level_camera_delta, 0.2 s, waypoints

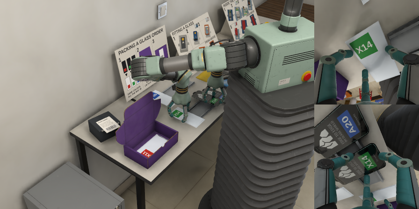R 304 1079 1508, 0 100 0, -14 0 -99, 73, tips 0 -44 146, 37 19 147, -41 24 147. L 118 1092 1381, 0 100 0, 62 0 78, 79, tips 0 57 147, 35 -25 146, -34 -25 146. Base. Camera 1134, 0 60 80, 100 0 0

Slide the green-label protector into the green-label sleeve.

R513481505500494500485t500508498i489496498m512492498 L502484514500492500485t500488500i495509499m505508499 B500500500
